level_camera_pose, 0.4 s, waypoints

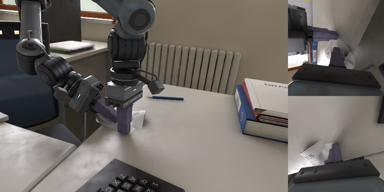R -31 277 484, 1 100 0, -45 1 -89, 0. L -59 273 534, 84 50 -22, -48 87 13, 0. Base. Camera 291, 3 36 93, 100 -7 0
R492569371501600500455501411000 L485568384584550478452587513000 B500500500

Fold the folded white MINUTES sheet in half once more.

R492570371502600499455500411000 L484569384583550477452586514000
